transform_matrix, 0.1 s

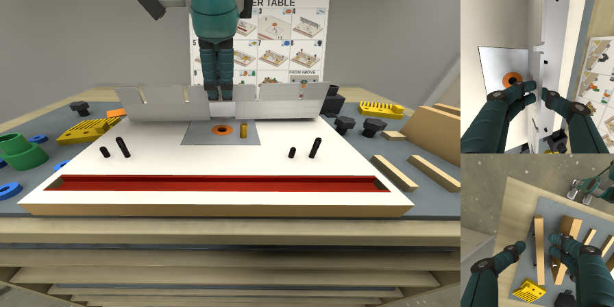R 364 -437 106, -1 1 -100, -36 93 1, 36, tips 0 -27 146, 12 26 147, -12 26 147. L 474 16 101, 37 -1 -93, 93 -1 37, 0, tips 0 9 144, 12 -8 146, -12 -8 146. Base. Head 0 38. Camera 188 0 179, 79 0 -62, 0 -100 0
right matrix: -0.935 -0.355 -0.008 0.364 -0.356 0.935 0.007 -0.437 0.005 0.010 -1.000 0.106; gripper: 0.036; thumb: 0.000 -0.027 0.146; index: 0.012 0.026 0.147; middle: -0.012 0.026 0.147
left matrix: 0.012 0.929 0.371 0.474 1.000 -0.009 -0.010 0.016 -0.006 0.371 -0.929 0.101; gripper: 0.000; thumb: 0.000 0.009 0.144; index: 0.012 -0.008 0.146; middle: -0.012 -0.008 0.146
base: 0.000 0.000 0.000
head: -0.001 0.664

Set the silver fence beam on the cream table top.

right matrix: -0.935 -0.355 -0.008 0.365 -0.355 0.935 0.007 -0.438 0.005 0.010 -1.000 0.105
left matrix: 0.012 0.930 0.367 0.475 1.000 -0.010 -0.009 0.015 -0.005 0.368 -0.930 0.097; thumb: 0.000 0.011 0.144; index: 0.012 -0.009 0.146; middle: -0.012 -0.009 0.146
